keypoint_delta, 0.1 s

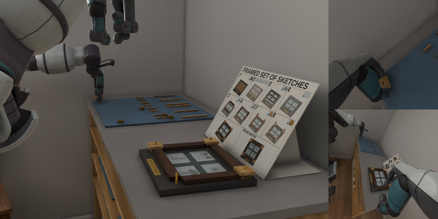R -95 44 682, 0 100 0, 38 0 93, 16, tips 24 32 133, 26 84 135, 9 55 93. L -345 382 1858, 0 100 0, 13 0 -99, 39, tips 22 -28 153, 30 -87 154, 6 -88 154. Base. Camera 427, 0 24 97, 100 0 0

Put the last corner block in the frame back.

R500500499498500497501500505t500500500m500500500 L511464486497500515503500485t501488498i500508498m500504499 B500500500
